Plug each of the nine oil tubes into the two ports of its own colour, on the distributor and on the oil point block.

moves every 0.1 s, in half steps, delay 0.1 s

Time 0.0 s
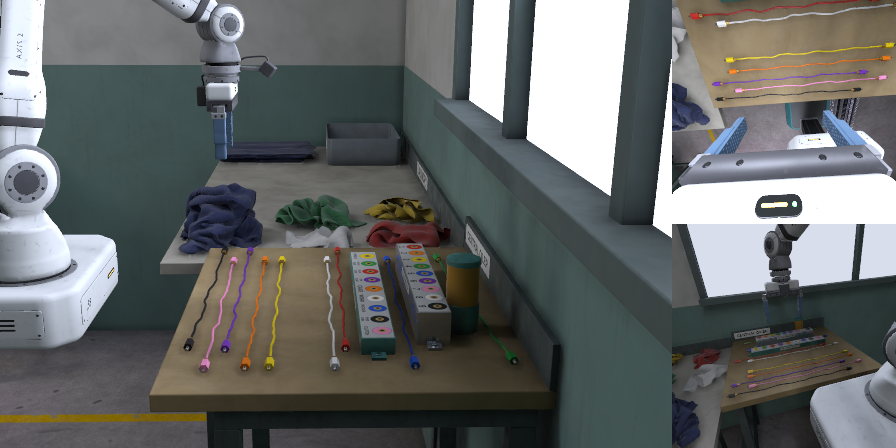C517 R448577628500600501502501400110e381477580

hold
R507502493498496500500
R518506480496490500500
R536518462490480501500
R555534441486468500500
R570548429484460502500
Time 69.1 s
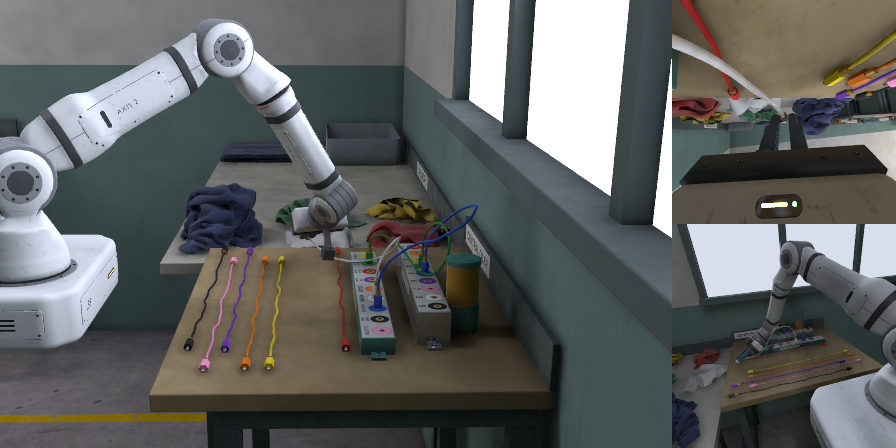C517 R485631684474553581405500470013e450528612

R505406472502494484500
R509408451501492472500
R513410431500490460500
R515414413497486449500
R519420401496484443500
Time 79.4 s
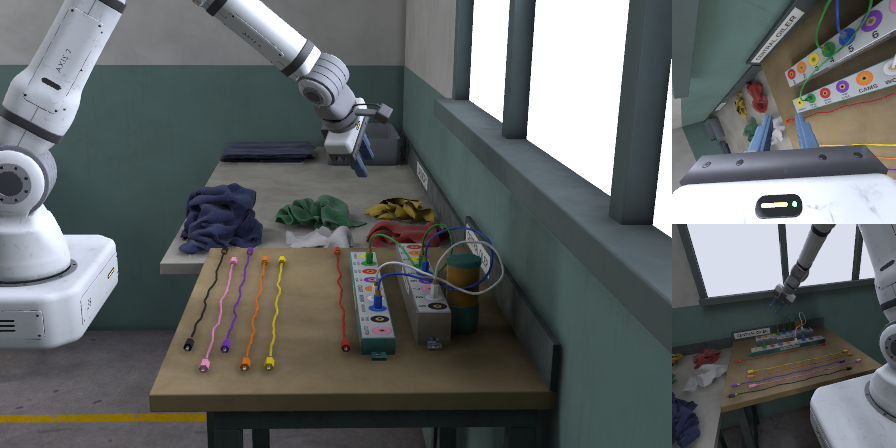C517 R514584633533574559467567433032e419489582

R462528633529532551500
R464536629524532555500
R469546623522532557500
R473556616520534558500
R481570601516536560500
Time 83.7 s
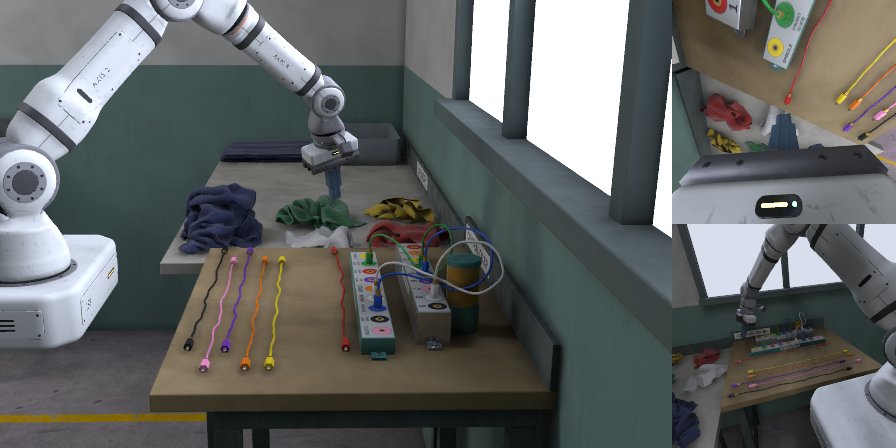C517 R501608673512595530414525455000e430505612

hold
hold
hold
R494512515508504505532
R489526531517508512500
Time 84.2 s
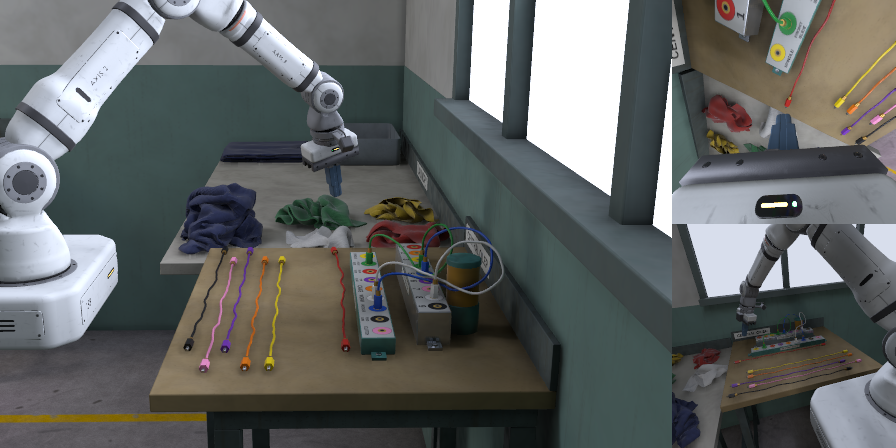C517 R501608673512595530414525455000e429504612

R483534542528516521500
R483534548537524526500
R489534545543532529500
R496538536543538527500
R507558527537540526500
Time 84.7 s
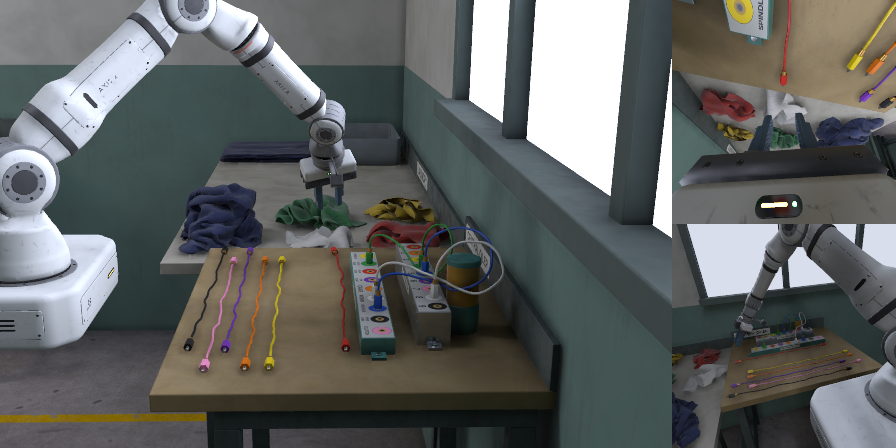C517 R498617684502583556403515481032e435510613

R516574522532540524500
R516574516522530518500
R511556509513520511500
R504528502508512505500
R500508500502504500500
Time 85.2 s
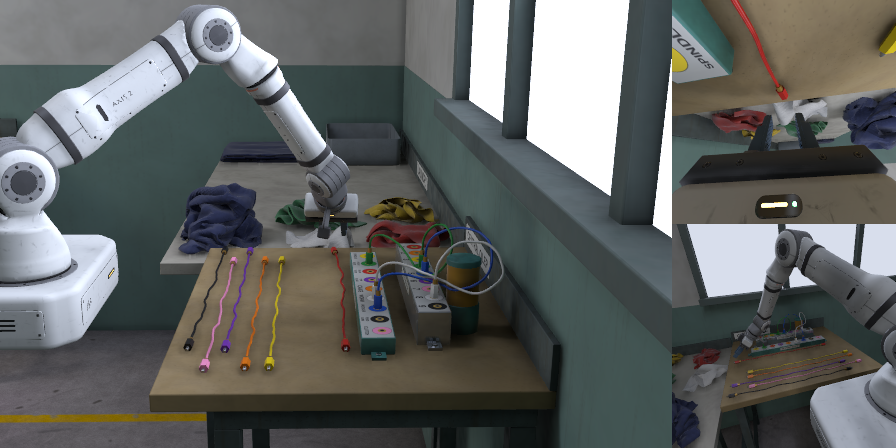C517 R501634689507570571401499511032e444522616

hold
hold
R500516502
R500534502500502500500
R500540502
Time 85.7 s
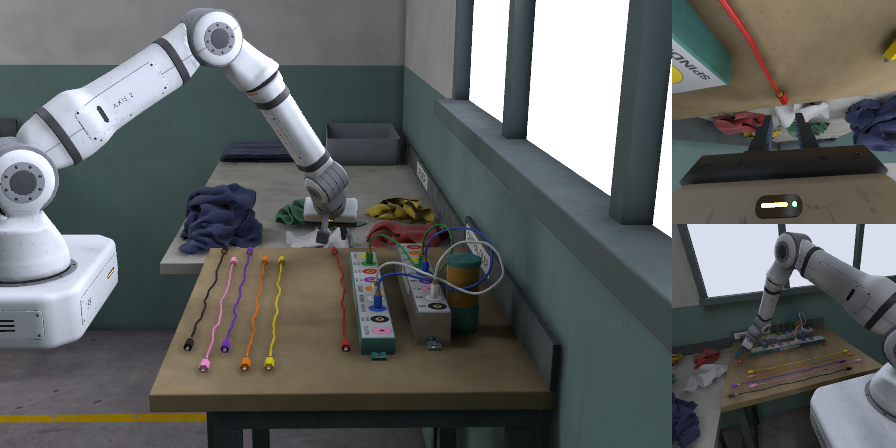C517 R501635689508569572401500511032e445524617

R500532500
R498522500
R498516500
R500508500
hold
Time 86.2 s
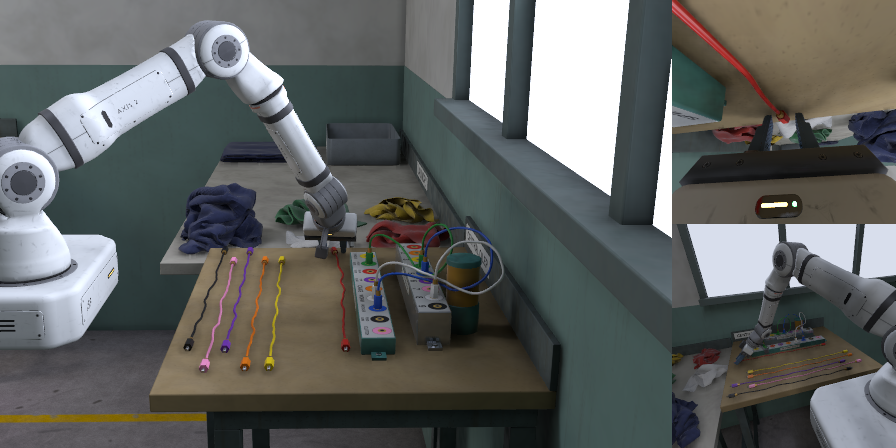C517 R501644689509569572401499512032e447529618

hold
R500500500500500500468
hold
hold
hold
hold
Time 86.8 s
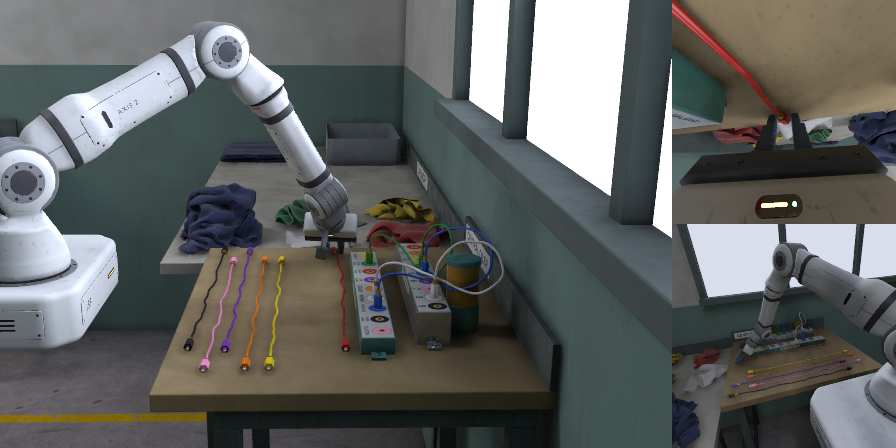C517 R501644689509569572401499512016e448530619

hold
hold
hold
R496474498498496498500
R493446493494490495500
R484426484483478490500
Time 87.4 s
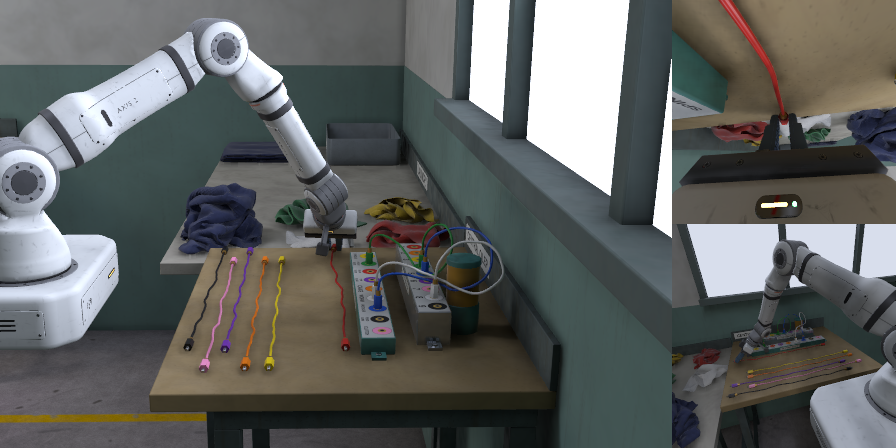C517 R501640689508570571401501510013e447528618

R478418480474466483500
R476414475468462478500
R479416472465462474500
R486422462461464472500
R495428451459468469500
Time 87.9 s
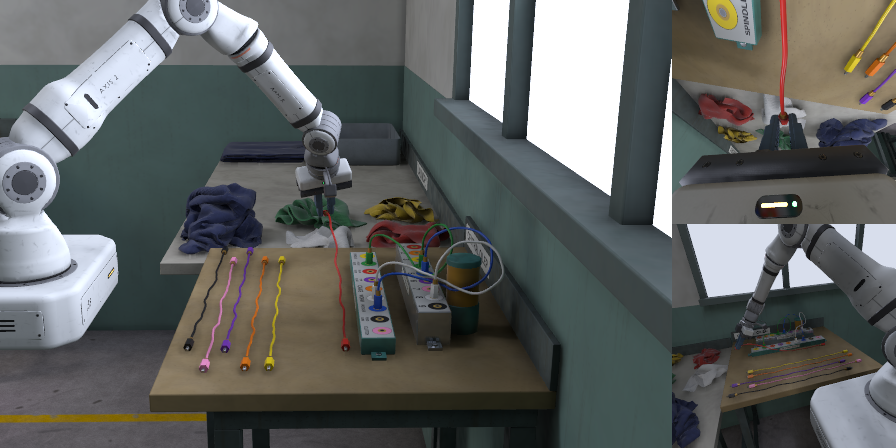C517 R495618682504586552404518477013e435510614

R509436439457474467500
R522444424457478465500
R536456407455484467500
R548466394453488467500
R556480389453488467500
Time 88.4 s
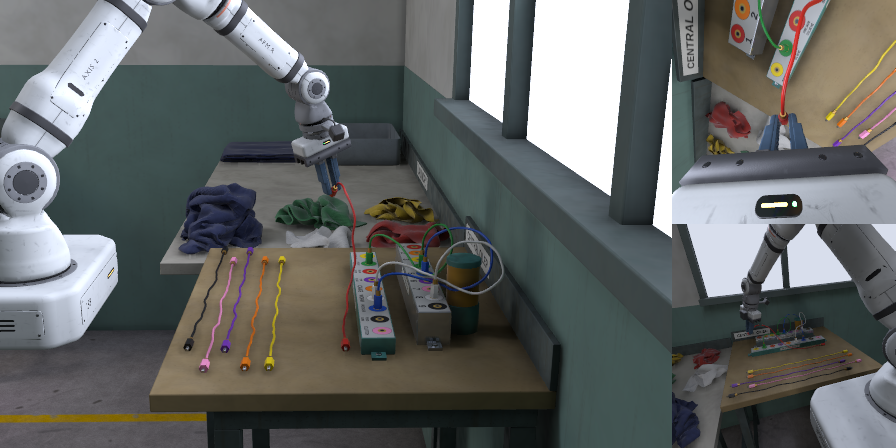C517 R501603662524595517420530448013e423498608

R558494392453488469500
R550514407453484471500
R540534428452480475500
R527558453454472479500
R517578476456466481500
